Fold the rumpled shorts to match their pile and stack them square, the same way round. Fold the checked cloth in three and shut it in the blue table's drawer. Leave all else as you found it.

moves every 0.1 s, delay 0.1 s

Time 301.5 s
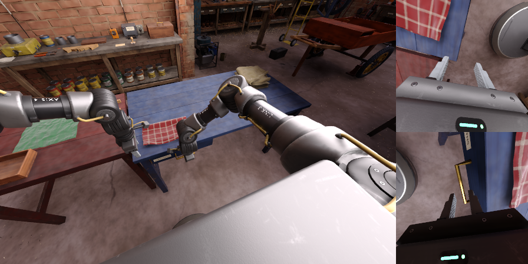C551 R483675346487594532464466587029e535570347 L428638332496599509537510408061e390540290

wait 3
R500500500
hold
R499499500
hold
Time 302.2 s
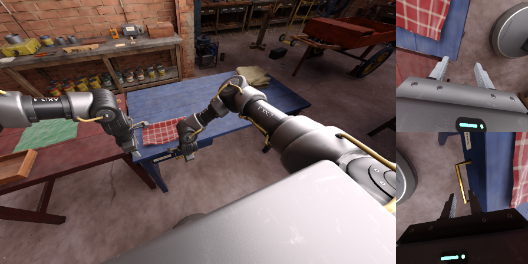C551 R483675346487594532464466587029e535570347 L428638331496599509537510408061e390540290

hold
hold
R500504501
R500508502
R499513503
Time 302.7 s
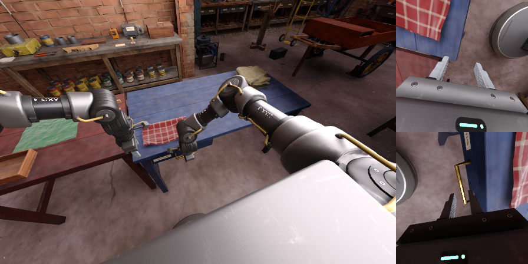C551 R483677347487594532464466587029e535571347 L428638331496599509537510408061e390540290

R498516505
R497519506e501519495
R497521506e505522495
R498520506e503520495
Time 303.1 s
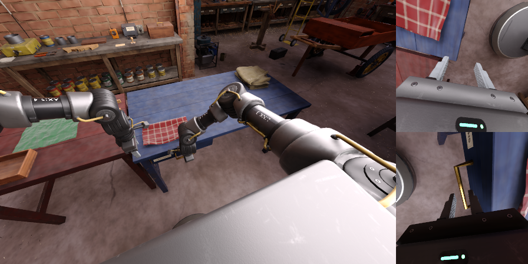C551 R482685350488594531464466587029e535578345 L428638331496599509537510408061e390540290

R499518506
R498514504
R499509502
R499505502
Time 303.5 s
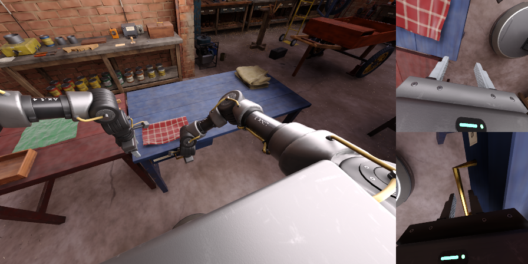C551 R482690351487594532464466587029e535583343 L428638331496599509537510408061e390539290

hold
R500500500 L500500500
hold
R500499500501500500470
hold
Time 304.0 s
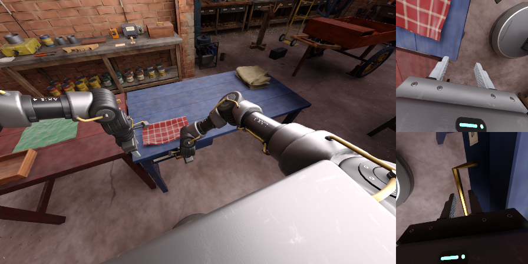C551 R481690351487594532464465587029e535583343 L428638332496599509537510408061e390539290

R500500499500500500500
hold
hold
hold
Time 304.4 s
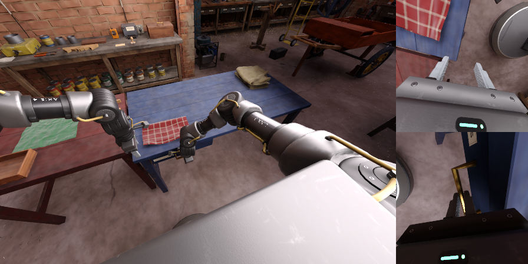C551 R481690351487594532465465587012e535583343 L428638331496599509537510408061e390539290

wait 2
R501500497
R502500495
R504500491
R505500486
R507500484
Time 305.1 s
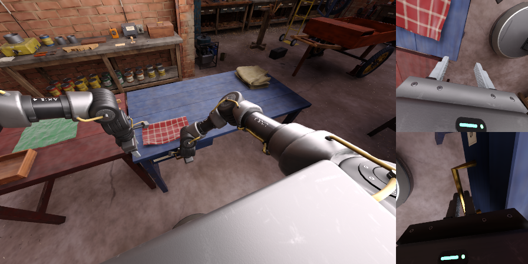C552 R482690350487594533465465587012e536583343 L428638331496599509537510408061e391539290

R507500483
R506500484
R506500486
R505500488
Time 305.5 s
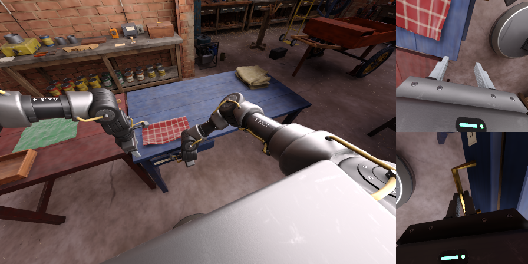C552 R484690344487594533466465587012e537584343 L428638331496599509537510408061e390539290

R504501490
R503501493
hold
hold
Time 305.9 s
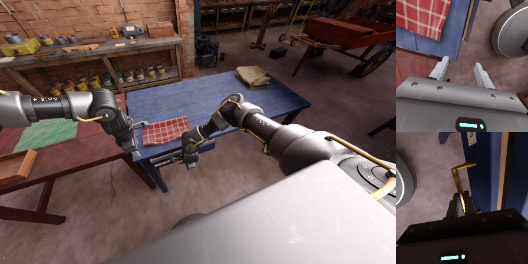C552 R485690343487594533466465587012e537585343 L428638331496599509537510408061e390539290

R504501493
R505501488498499499500e499499500
R508501482e499500499
R509501478498499499500
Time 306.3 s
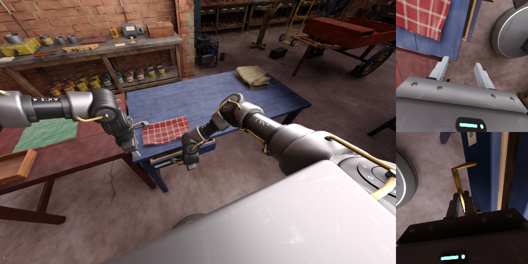C552 R486691340487594532466465587012e537585343 L428638331496599509537510408061e391540290

R511501474497499498500
R512501473497499498500
R512501471497499498500
R513501471497499498500
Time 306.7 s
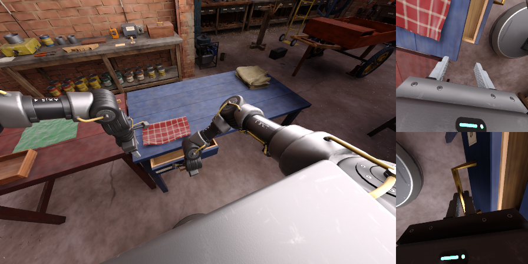C552 R490691330488595530465468588012e538588342 L428639331496599509537510408061e391540290

R513501471496499498500e497505497
R512501472
R513501472497499498500
R513501472497499498500
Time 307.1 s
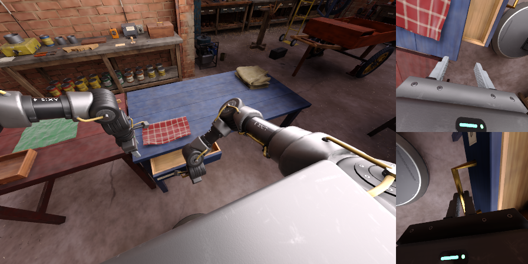C552 R495690318489596527465471589012e537590341 L428638331496599509537510408061e391539290

R512501473497499498500
R511501476497499498500
R510501480497499498500
R508501485e496502498
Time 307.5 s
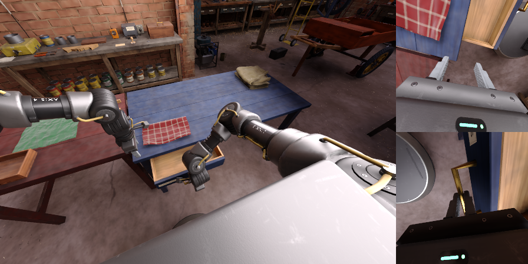C552 R497690311490596525465473590012e537593339 L428638331496599509537510408061e391539290

R506501490
hold
hold
hold
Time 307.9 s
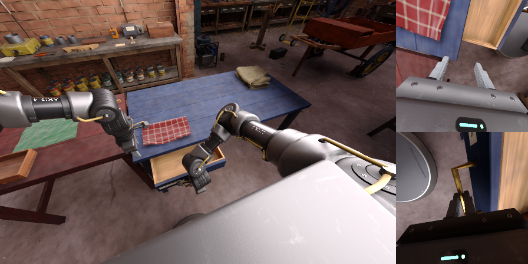C552 R498690310490597524465474590012e536593339 L428638331496599509537510408061e391539290

R505501493498499498500
R507501488
R508501485498499498500
R508501485498499498500
R508501485
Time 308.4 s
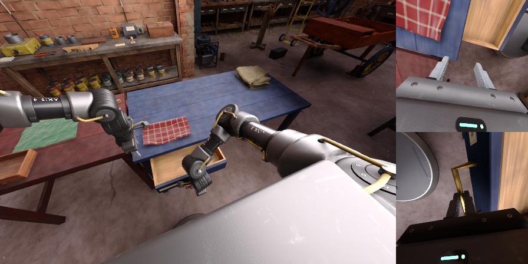C552 R499690306491597523464475590012e535594338 L428638331496599509537510408061e391539290

R508501485498499498500
R508501485497499498500
R508501486
R507501490
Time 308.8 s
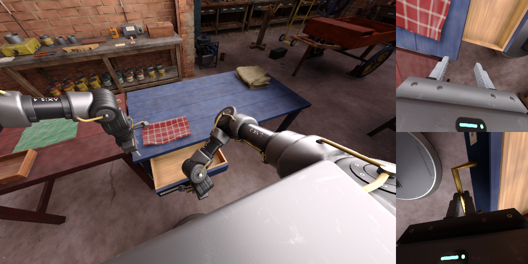C552 R501690301491597521464478591012e534596337 L428638331496599509537510408061e391539290

hold
hold
R505501494
R507501490498499498500
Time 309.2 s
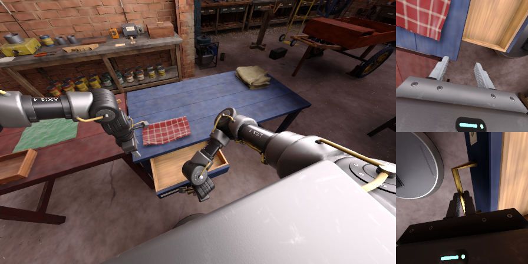C552 R502690300491597521464478591012e534596336 L428638331496599509537510408061e391539290

R508501488
R508501488
R508501488
R508501488498499498500
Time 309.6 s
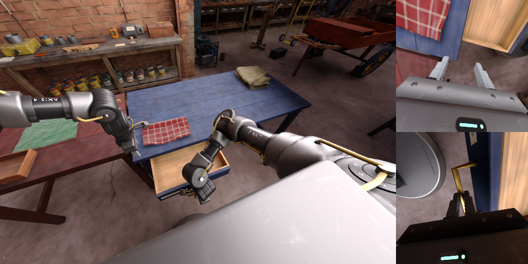C552 R503690296492598520464479591012e532598335 L428638331496599509537510408061e391539290

R508501488
R508501488498499498500e495502497
R508501488e494502497
R507501489
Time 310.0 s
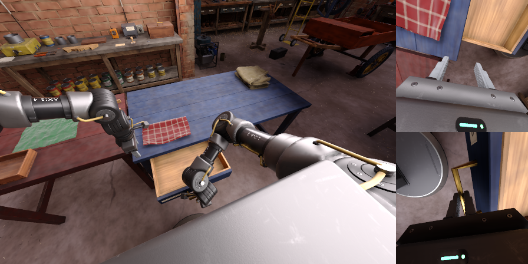C552 R505690293492598518464480591012e531599333 L428638331496599509537510408061e391539290

R506501492
hold
hold
R504501497499499498518
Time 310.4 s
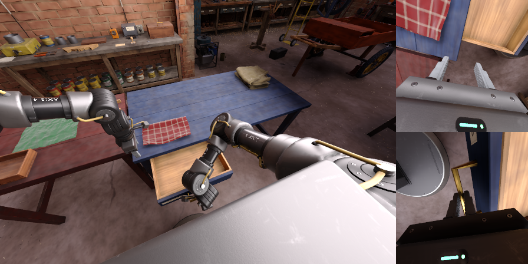C552 R505690291492598518464480591012e530600333 L428638331496599509537510408061e391539290

hold
R503501498
hold
hold
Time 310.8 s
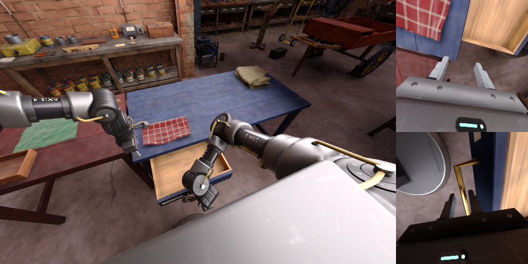C551 R506691290494598517463482591030e529600333 L428638332496599509537510408061e390539290

hold
R500493500 L500500501
R500484499e485485503 L500500501
R500475498e470471504 L500501502
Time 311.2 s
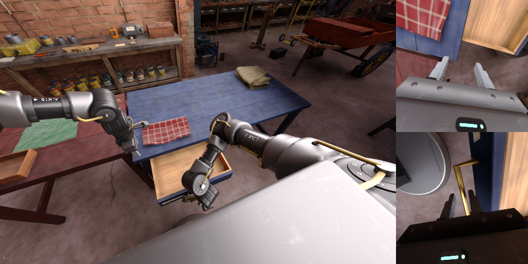C551 R506687290494598517463482591030e527597333 L428638332496599509537510408061e390540290

R501470498500500500500e462462502 L499502503
R500466499e461458500 L499503505
R500466500500500500505e464456498 L500503506
R500467505e477458502 L501503508
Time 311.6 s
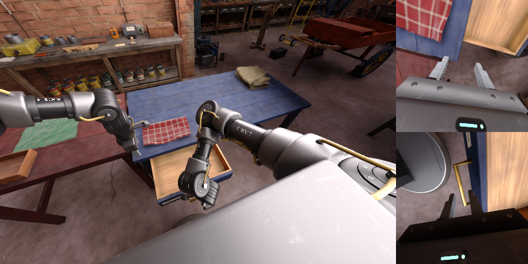C551 R506672290493598517463482591030e512580333 L428640334496599509538510408061e392541291

R499469512500500499511 L500503509
R497472522 L500504510
R495473531500500500505 L501505511
R494477537 L501505511
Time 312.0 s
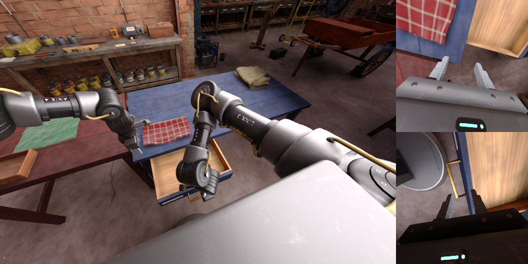C551 R505662298494598517463482591046e515565340 L428641338496599509537510408061e394542293

R493480541500500500504 L501505511
R492486541499500500500 L500505511
R492492537 L499505511
R492496536498501500500e531488510 L499506511499501500500
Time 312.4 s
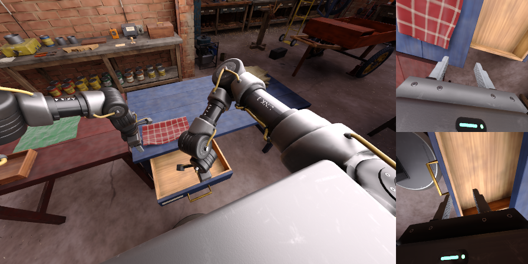C551 R502656315494599516463483591050e532556348 L427643343496599509537510408061e397545295

R491498534498501499504 L500506510e510503505
R491498535498501499500 L500505510499501499500e510502505
R491498535498501499500 L500503511499501499500e510502505
R491501534497501499500 L500508509498501499500
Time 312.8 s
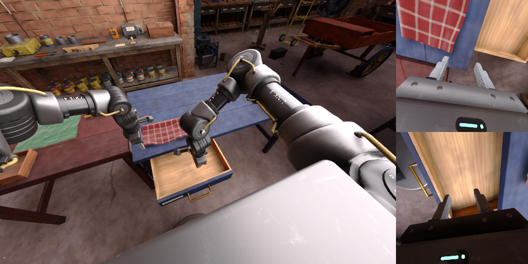C551 R498655331496599512464487592054e541552351 L428646347497600507536507407061e401547297

R490499536497501499504 L499506511499501500503
R489499536497501499500 L499506511499501500500
R489499536498501499500 L499506510499501499500
R489499536498501500500 L500506510498501499500
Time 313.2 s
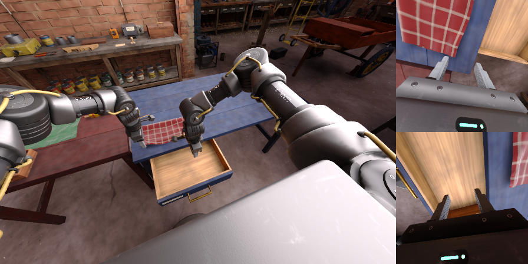C551 R493655346498600508465491593058e544551351 L427649352498600505535505406064e405550299

R488499537498501500504 L499506510
R488499538498501499500 L499506510499501500500
R487499538498501499500e484499497 L499507511499501500500
R486500538498501499500 L499507511498501499500
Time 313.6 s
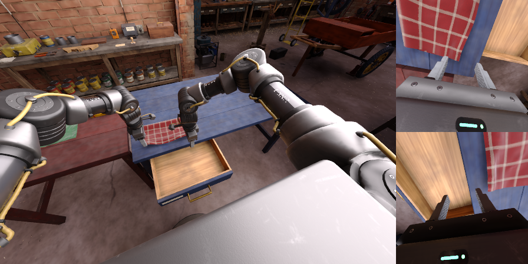C551 R488654362499600504466495594062e540551350 L427652356498600502533503406064e412553301

R486499538498501499503 L499506510498501499503
R487499536498501499500 L499505509
R489500533498501499500 L500506508
R491500525 L499504507499500500500
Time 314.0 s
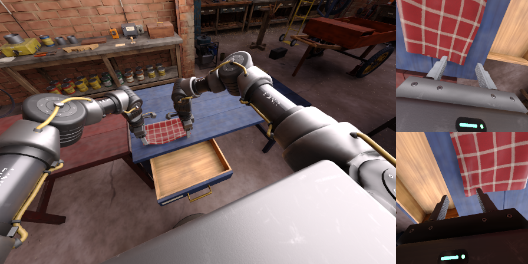C552 R483654376500600500467500595065e530554347 L426654360499600501532501405067e419558302

R492499519500501500500 L500503505
R496499510
hold
R500500500500500500500
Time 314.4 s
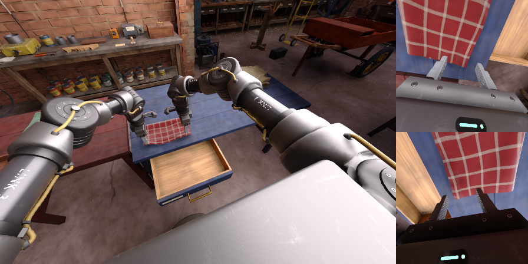C551 R481654380500600500468500595065e525556346 L426654361499600500532500405067e423560303

hold
hold
R500503500 L499503501
R500507500 L499507502
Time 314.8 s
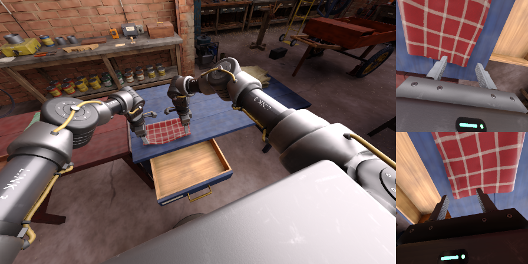C551 R481655380500600500468500595065e525556345 L426655361499600500532500405067e423560303

R500511500 L500511502
R500514501 L500514502
R501517500 L499517502
R500518500 L499518501
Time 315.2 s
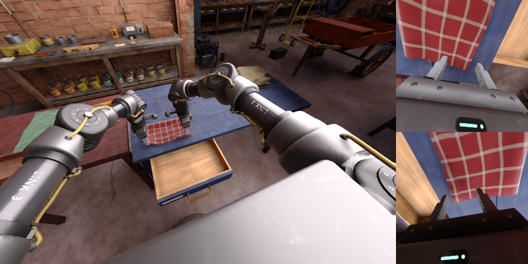C551 R481660380500600500468500595065e523561344 L426660362499600500533500405067e428567303

R500517500 L500517501
R500516500 L500515500
R500512500 L501512500
R500509500 L500508500
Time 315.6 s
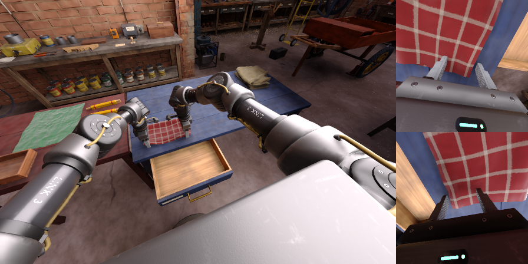C551 R481667380500600500468500595065e521566343 L426667362499600500532500405067e432574302

R500504500 L500505500
hold
hold
hold
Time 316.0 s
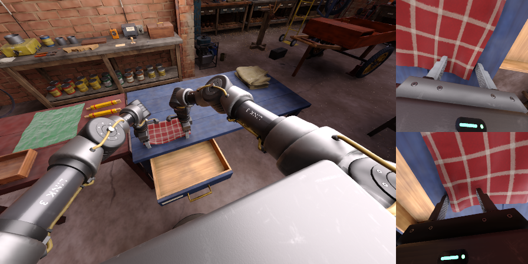C551 R481668380500600501468499595065e521567343 L426668362499600500533500405067e433575302

hold
R500501500500500500494 L500501500500501500492
hold
hold
hold
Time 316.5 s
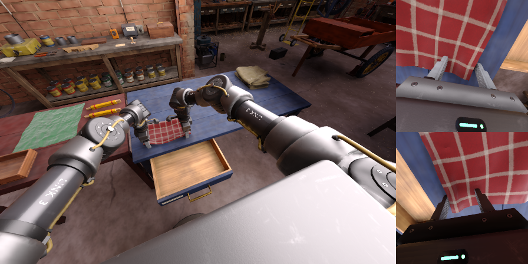C551 R481668381500600501468499595059e521567343 L426668363499600500532501405059e433575302

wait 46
R500501500499500500492 L500500499500500500492
hold
hold
R500501499
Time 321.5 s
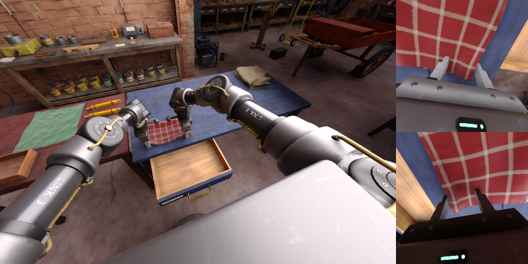C551 R481668381500600500468500595051e521567342 L426668362499600501532501405051e432574302

hold
hold
R500501499500500500492 L500501500499500499493
hold
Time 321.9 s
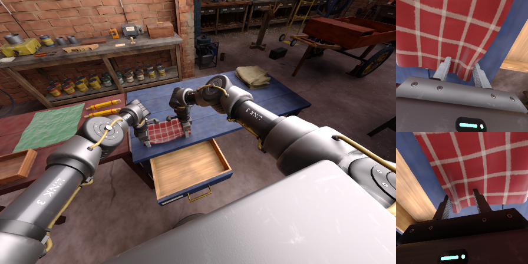C551 R481668380500600501468499595043e521567343 L426668362499600500532500405044e433575302

L501501499500500500500
L500501499
hold
hold
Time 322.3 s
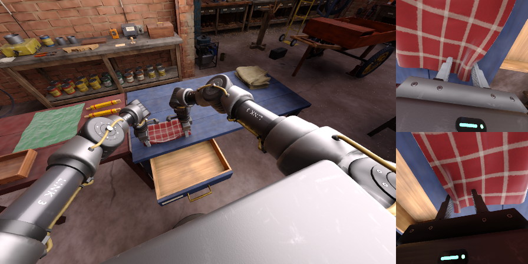C551 R481668380500600501468499595043e521567343 L426668362499600500532501405044e432575302

R500501500499500500493 L500501500500500500492
hold
hold
hold
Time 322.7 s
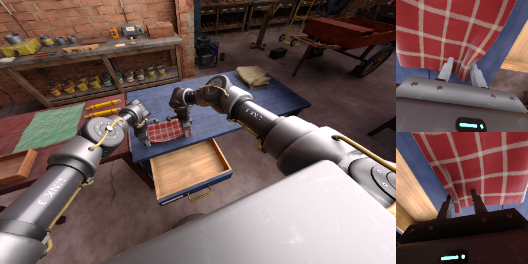C551 R481668381500600500468500595037e521567342 L426668363499600501532501405036e432575302

hold
hold
R500501499500500500492 L500501499499500500492
hold
hold
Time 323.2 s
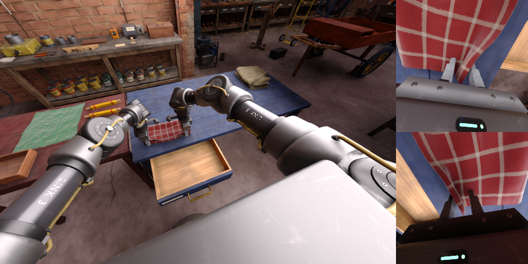C551 R481668380500600501468499595029e521567343 L426668362499600500532500405029e433575302

hold
R500501500500500500492 L500501500500500499493
hold
L500501499
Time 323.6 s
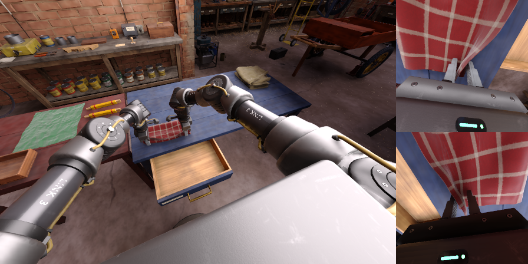C551 R481668380500600501468499595022e521567343 L426668363500600500532500405023e433575302

hold
R501501501500500499492 L500501500500499500492
hold
R500501500
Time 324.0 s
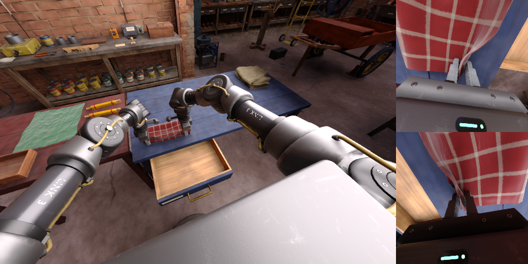C551 R481668380501600501468499595015e520567342 L426668363500600500532501405016e432575302

hold
R500501501500500500494 L500501499500500500493
hold
hold
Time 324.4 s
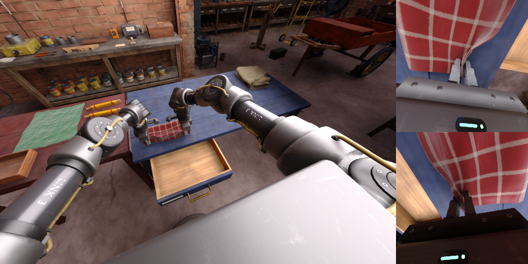C551 R481668380500600501468499595010e520567342 L426668362500600501532501405008e432574302

hold
R500501500500500500495 L500501500499500500495
R500501500500500500495
hold
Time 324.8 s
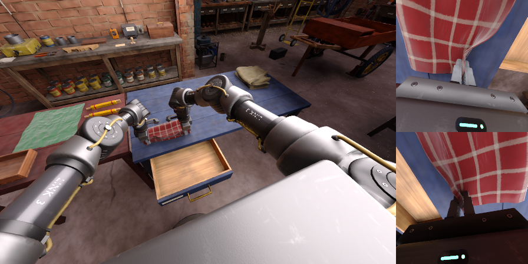C551 R481667380500600501468499595007e520567343 L426667362500600500532500405004e433575302

L499502501
hold
hold
hold
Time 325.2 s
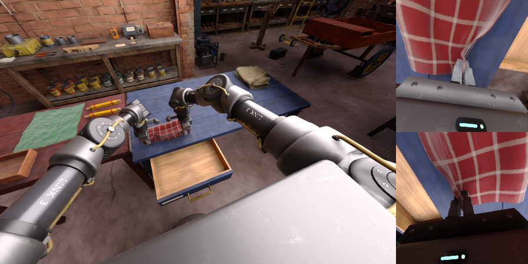C551 R481667380500600501468499595007e520567343 L426668362500600500532500405004e433575302

hold
R501500501 L499498501
R501495501 L499494501
R501490501 L499488500
R501484501 L500483500
R501479500 L500479499
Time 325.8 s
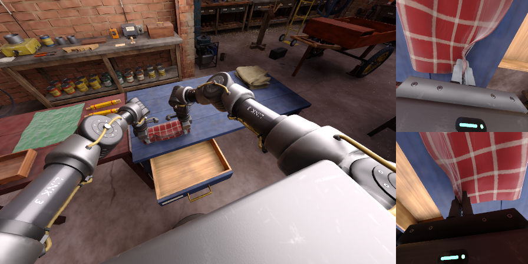C552 R481663380500600501468500595003e522563343 L426663362500600500532500405003e430570302

R500477499 L500478499
R500478499 L500478500
R500482500 L500481500
R500485501 L500485500
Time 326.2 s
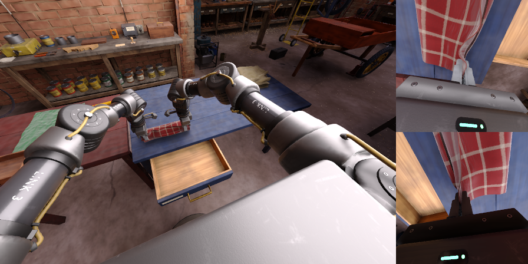C551 R481655380500600501468499595003e525557345 L426655362500600500532500405003e426562303

R500490500499500500500 L500490499
R500494500 L500495499
hold
hold
